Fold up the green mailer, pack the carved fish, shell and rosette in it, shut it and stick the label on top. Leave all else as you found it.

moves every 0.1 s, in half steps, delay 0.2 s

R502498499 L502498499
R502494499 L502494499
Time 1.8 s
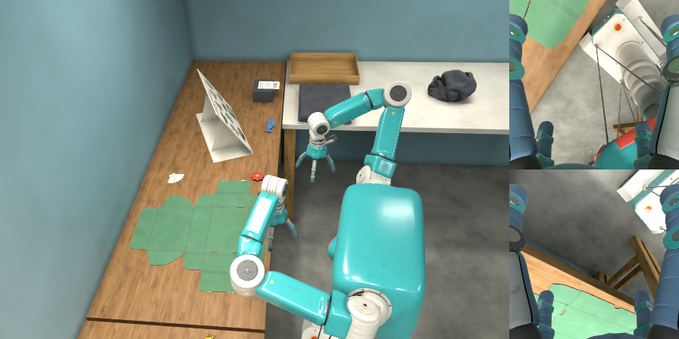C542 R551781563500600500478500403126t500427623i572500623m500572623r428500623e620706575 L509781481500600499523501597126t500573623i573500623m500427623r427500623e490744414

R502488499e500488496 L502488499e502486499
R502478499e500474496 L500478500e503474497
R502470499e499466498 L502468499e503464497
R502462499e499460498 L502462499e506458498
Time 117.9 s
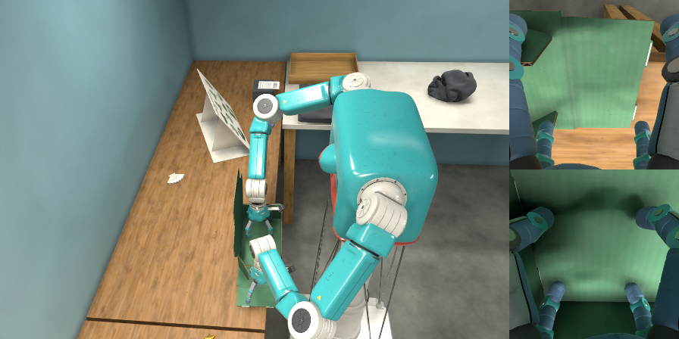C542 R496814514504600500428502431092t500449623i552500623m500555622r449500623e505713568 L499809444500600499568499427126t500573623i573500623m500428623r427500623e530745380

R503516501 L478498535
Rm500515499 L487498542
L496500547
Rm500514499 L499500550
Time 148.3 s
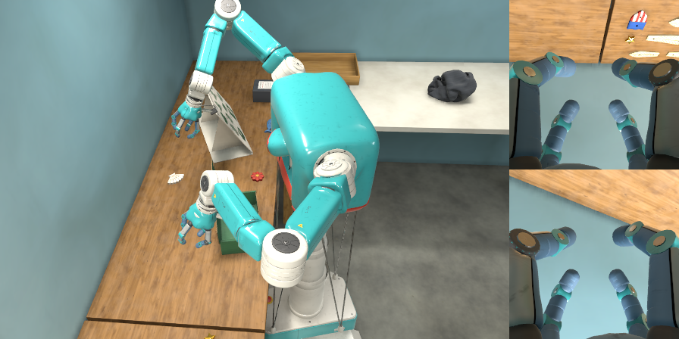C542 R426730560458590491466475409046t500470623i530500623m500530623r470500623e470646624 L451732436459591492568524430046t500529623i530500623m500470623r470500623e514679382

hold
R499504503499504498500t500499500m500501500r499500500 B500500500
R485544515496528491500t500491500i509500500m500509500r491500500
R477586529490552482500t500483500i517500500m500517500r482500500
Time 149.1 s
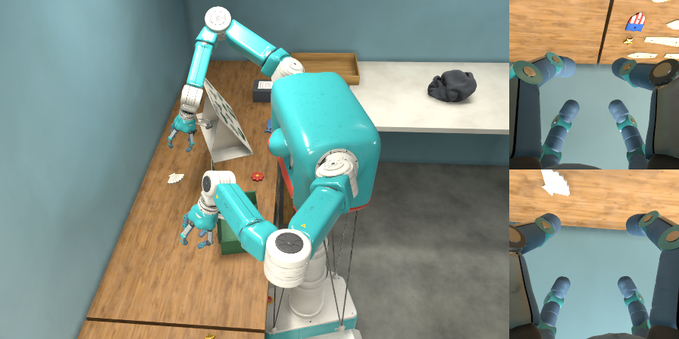C542 R419753567472596501426479436085t500450623i548500623m500548624r452500623e460658619 L450733437459591492567524430046t500529623i530500623m500470623r470500623e514679382

R469604535489562479500 L509494496500498500500
R462608533489564479500 L503498497
R460608534489564479500 L501500497
R466598534490558482500e483594485
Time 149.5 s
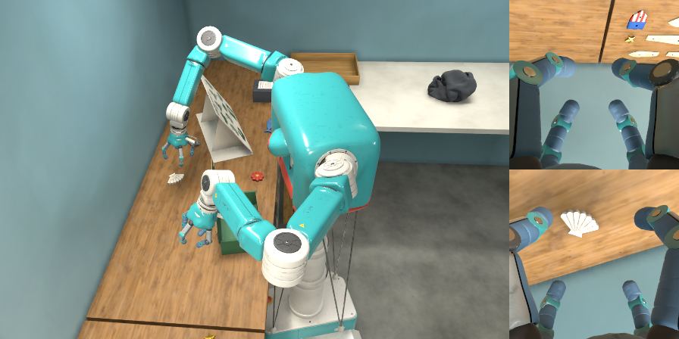C542 R412777576490599502402491481090t500448623i551500623m500551624r449500623e452676616 L451732437459591492568524430046t500529623i530500623m500470623r470500623e514679382

R481558523494536490500e491560489
hold
hold
hold
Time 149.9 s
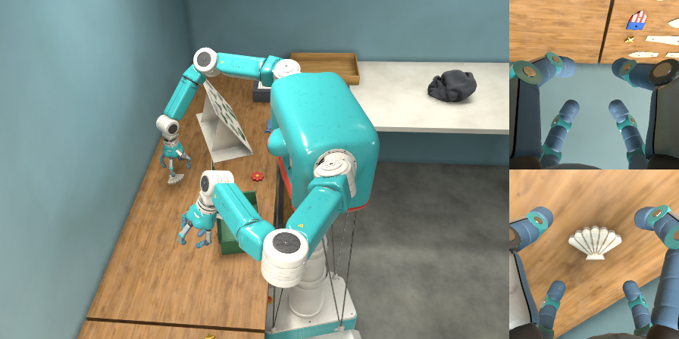C542 R407791580500600499401501510090t500448623i551500623m500551624r449500623e450689614 L451732436459591492568524430046t500529623i530500623m500470623r470500623e514679381

hold
hold
R487522521
R474546537
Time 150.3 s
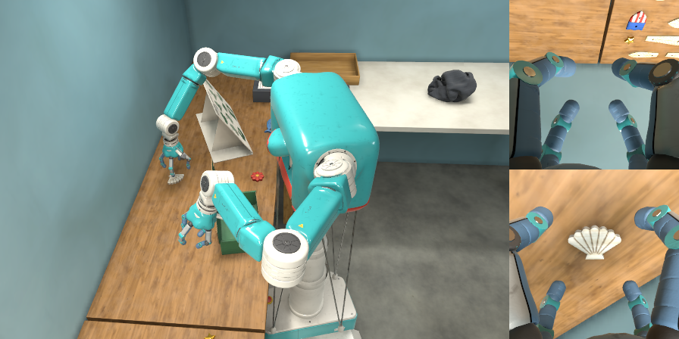C542 R407791580500600499400500510090t500448623i551500623m500551624r449500623e450689614 L451732436459591492568524430046t500529623i530500623m500470623r470500623e514679381

R473556539
R477554533
R489552520
R497548508
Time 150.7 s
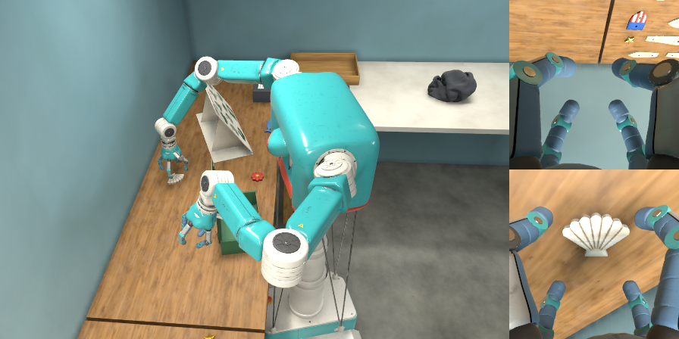C542 R401803588500600499400500510090t500448623i551500623m500551624r449500623e450701613 L451732437459591492568524430046t500529623i530500623m500470623r470500623e514679381

R499542503
R500534500
R500518500
R503504501
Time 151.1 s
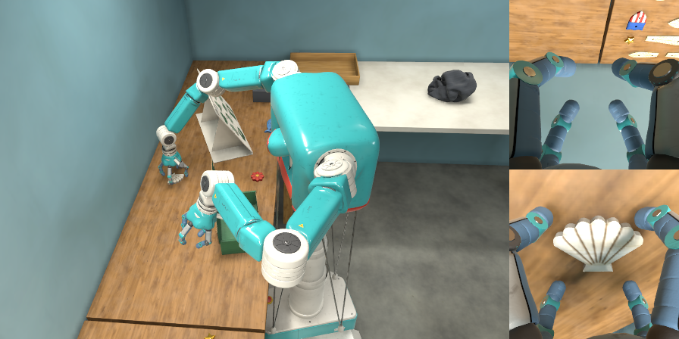C542 R400813589500600499400500510090t500448623i551500623m500551624r449500623e451711610 L451732436459591492568524430046t500529623i530500623m500470623r470500623e514679381

hold
hold
Rt500505500i496500500m500497500r504500500
R500496500t500513500i488500500m500489500r512500500
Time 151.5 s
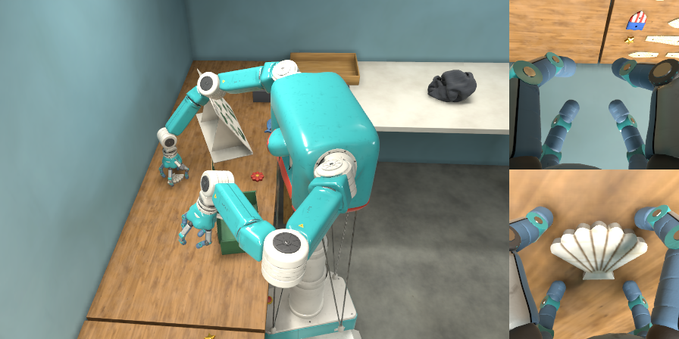C542 R401814589500600499400500510090t500448623i551500623m500551624r449500623e451712610 L451732436459591492568524430046t500529623i530500623m500470623r470500623e514679381

Ri488500500r512500500
Rt500509500i488500500m500489500r512500500
Rt500512500i488500500m500488500r512500500
Rt500512500i488500500m500488500r512500500
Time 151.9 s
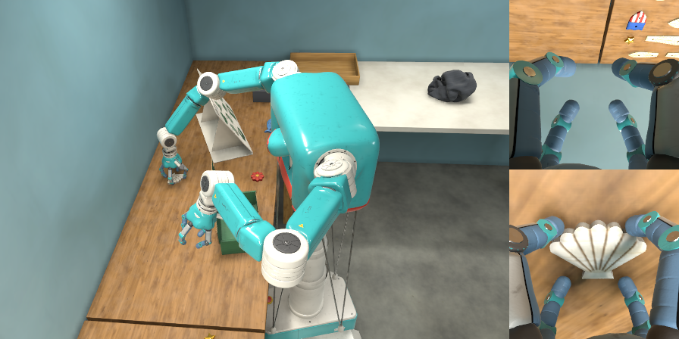C542 R400814589500600499400500510067t500460623i540500623m500541624r460500623e451712610 L451732436459591492568524430046t500529623i530500623m500470623r470500623e514679381

Rt500513500i488500500m500487500r512500500
Rt500513500i488500500m500487500r512500500
Rt500504498i495500498m500494498r506500498
Rt500509495i486500494m500486494r514500494
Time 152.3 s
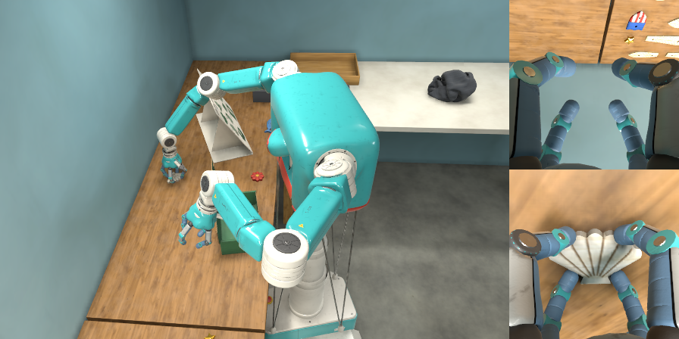C542 R400814589500600499400500510048t500471625i531500624m500532625r469500624e451712610 L451732436459591492568524430046t500529623i530500623m500470623r470500623e514679381

Rt500515493i478500490m500477490r522500490
Rt500516493i477500490m500477490r523500490
Ri478500491r522500491
Rm500478491
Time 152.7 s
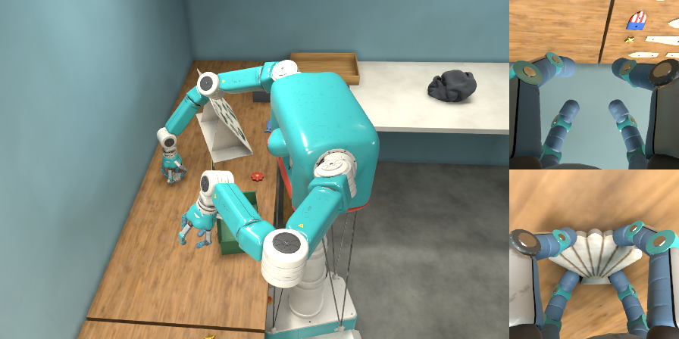C542 R400814589500600499400500510046t500471623i530500623m500531623r470500623e451712609 L451732436459591492568524430046t500529623i530500623m500470623r470500623e514679381

hold
hold
R503472501e493472505
R502444499
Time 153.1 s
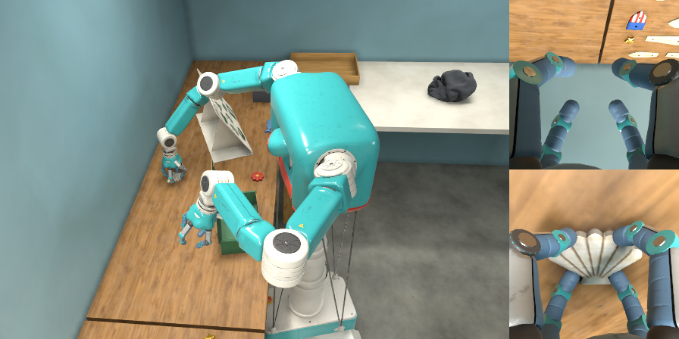C542 R400814589500600499400500510046t500471623i530500623m500531623r470500623e451712609 L451732436459591492568524430046t500529623i530500623m500470623r470500623e514679381

R505422496501496502500
R511412491503488503500
R520402481506476508500
R531400470505462513500e506402519
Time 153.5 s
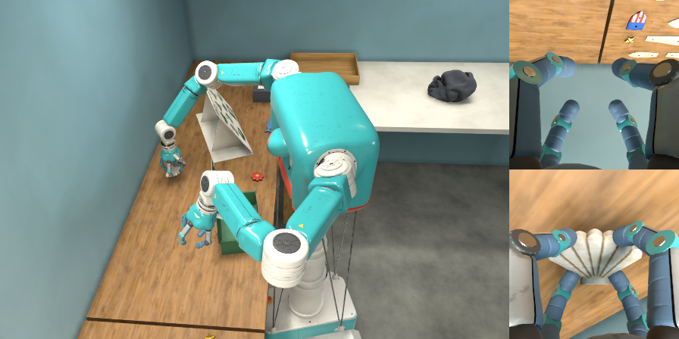C542 R401799588498600500400498505046t500471623i530500623m500531623r470500623e450697614 L451732436459591492568524430046t500529623i530500623m500470623r470500623e514679381

R536398461506454515500e512400512
R541398457509450516500
R544398456510446518500
R544398456509446516500
